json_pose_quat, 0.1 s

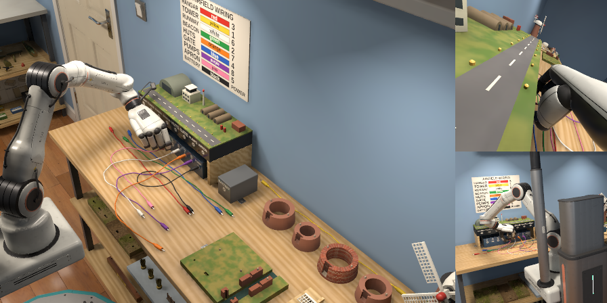R 630 156 35, 19 -23 -95, -7 -97 22, 0, tips 25 52 154, 26 77 157, 9 64 89, -14 61 80, -31 59 73. Base. Camera -134 -1266 1181, 48 65 -59, 80 -60 0
{"arm": {"position": [0.630, 0.156, 0.035], "rotation": [0.113, 0.988, -0.023, 0.101], "gripper": 0.000, "thumb": [0.025, 0.052, 0.154], "index": [0.026, 0.077, 0.157], "middle": [0.009, 0.064, 0.089], "ring": [-0.014, 0.061, 0.080], "little": [-0.031, 0.059, 0.073]}, "base": [0.000, 0.000, 0.000]}

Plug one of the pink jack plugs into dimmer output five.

{"arm": {"position": [0.634, 0.155, 0.036], "rotation": [0.113, 0.988, -0.022, 0.103], "thumb": [0.026, 0.057, 0.152], "index": [0.027, 0.072, 0.155], "ring": [-0.014, 0.061, 0.079], "little": [-0.030, 0.059, 0.073]}}
